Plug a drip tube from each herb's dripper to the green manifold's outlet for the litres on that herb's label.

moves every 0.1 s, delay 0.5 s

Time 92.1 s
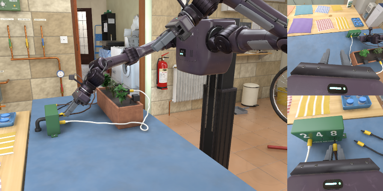C516 R408596493439574472458500591014e478538587 L507517436425565486481500598034e622508436

R491499497
R491499497
R489499497
R492499498
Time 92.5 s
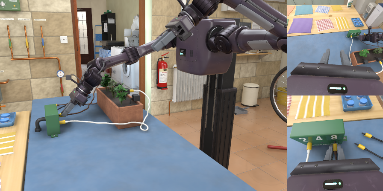C516 R405596491439574472458500591014e479536582 L507517436425565486481500598034e622508436

hold
hold
hold
R497499500
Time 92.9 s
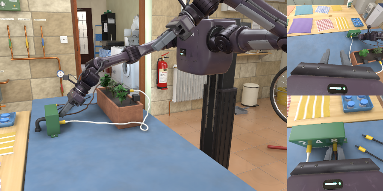C516 R403595490440575472458499591014e480535578 L508517436425565486481500598034e622508436

R501499502
R502499502
hold
hold
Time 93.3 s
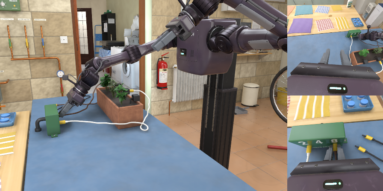C516 R403595490440575473458499591014e481535578 L507517436425565486481500598034e622508436

hold
hold
hold
R502498502
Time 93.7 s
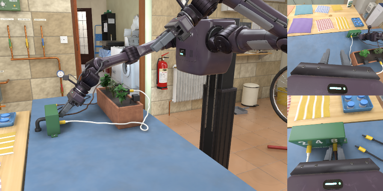C516 R403596490439574472458500591014e480535581 L507517436425565486481500598034e622508436

hold
hold
hold
R503498502500500500520
hold
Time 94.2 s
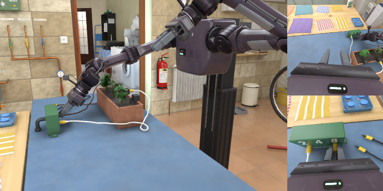C516 R403596490439574472458500591014e480536581 L507517436425565486481500598034e622508436

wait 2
R500499502
hold
R501497502
R502493502
